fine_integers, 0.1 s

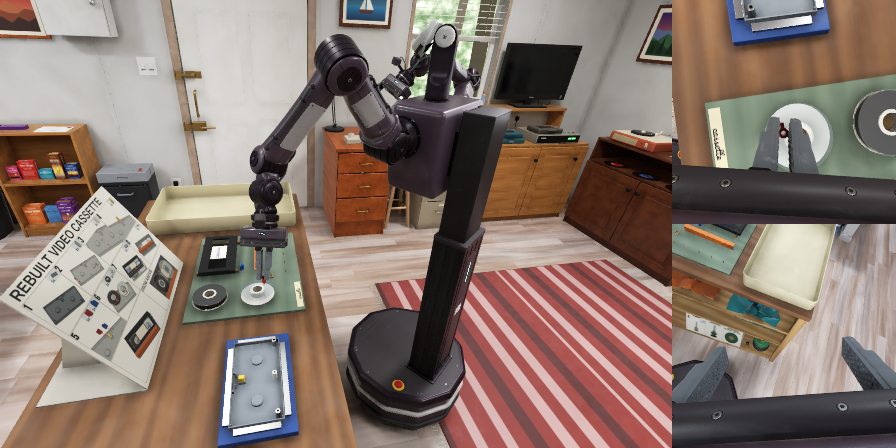R 324 -47 388, 40 59 -70, 92 -28 29, 110. L 152 633 92, -28 33 -90, 77 64 0, 9. Base. Camera -420 1036 642, 56 -66 -50, -75 -66 4
32425,-4716,38813,-20878,-17440,-10885,11000,15245,63253,9174,-11606,-24657,-2573,852,0,0,0

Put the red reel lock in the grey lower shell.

32304,-4716,38529,-20877,-17527,-10843,11000,11857,67296,9133,-11678,-24642,-2560,0,4,5,-4
